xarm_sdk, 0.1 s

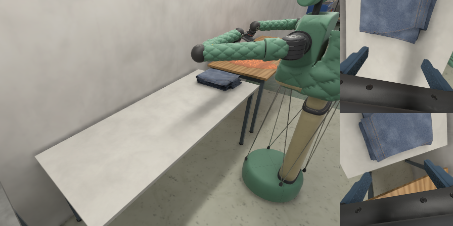R 618 -273 368, 35 14 -93, 94 0 35, 105. L 612 -19 368, 35 -14 -93, -94 0 -35, 106. Base. Camera -234 1598 955, 59 -59 -56, -73 -69 -5
right.set_servo_cartesian([618.2, -273.5, 368.3, 159.3, -7.5, 92.9])
right.set_gripper_position(810)
left.set_servo_cartesian([612.3, -19.3, 368.4, -159.1, -7.5, -93.1])
left.set_gripper_position(816)
base.move(0.0, 0.0, 0.0)

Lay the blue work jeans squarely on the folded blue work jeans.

right.set_servo_cartesian([629.7, -279.2, 385.7, 162.5, -7.3, 92.4])
right.set_gripper_position(841)
left.set_servo_cartesian([624.2, -17.3, 385.1, -162.4, -7.4, -92.6])
left.set_gripper_position(839)
